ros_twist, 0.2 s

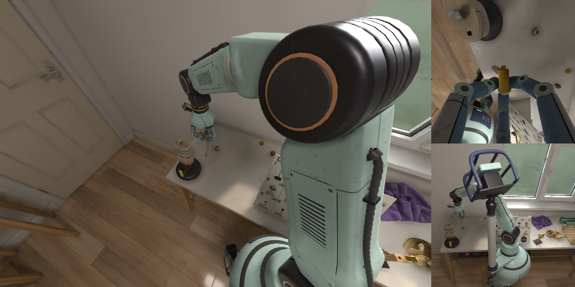R 455 204 314, -1 -6 -100, 26 -97 6, 15, tips 0 -13 146, 14 9 146, -14 9 146. Base. Camera 45 202 790, 61 -6 -79, -10 -99 0

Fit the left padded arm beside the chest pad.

twist: {linear: {x: -0.015, y: 0.194, z: -0.097}, angular: {x: 0.01, y: 0.05, z: 0.59}}
gripper: {position: 0.000}
thumb: {thumb_x: 0.000, thumb_y: 0.000, thumb_z: 0.000}
index: {index_x: 0.000, index_y: 0.000, index_z: 0.000}
middle: {middle_x: 0.000, middle_y: 0.000, middle_z: 0.000}
cmd_vel: {linear: {x: 0.000, y: 0.000}, angular: {z: 0.00}}
